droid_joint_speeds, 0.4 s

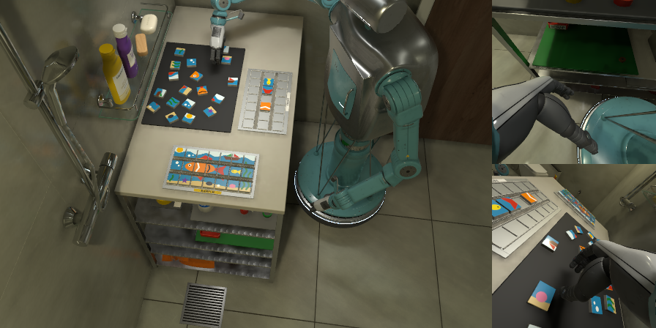R joints 58 71 -54 86 107 -61 -54, 502 -394 866, -1 0 -100, 55 84 0, 44, tips 15 17 124, 21 76 125, 4 76 125. L joints -8 17 -16 68 52 -37 1, 213 190 472, -42 -52 -75, -87 -3 50, 96, tips 15 12 123, 21 -106 124, 4 -106 125. Torso joints 262. Base. Camera 816 984 2219, -16 -52 -84, -95 30 0

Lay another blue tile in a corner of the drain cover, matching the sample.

[0.05, -0.03, -0.02, -0.13, -0.32, 0.26, 0.68, 0.54, 0.000, 0.000, 0.000, 0.000, 0.000, 0.000, 0.000, 0.000, 0.000, 0.00, 0.00, 0.00, 0.00, 0.00, 0.00, 0.00, 0.00, 0.000, 0.000, 0.000, 0.000, 0.000, 0.000, 0.000, 0.000, 0.000, 0.000, 0.000, 0.000, 0.000]
